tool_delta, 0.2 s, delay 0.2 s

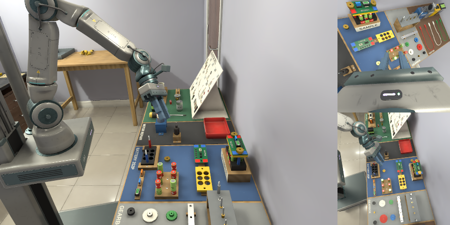R -41 394 701, 36 76 -54, -41 -39 -82, 27. Base. Camera 623, -3 48 88, 100 6 0

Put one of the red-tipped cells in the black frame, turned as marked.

R504512572499479568500 B500500500
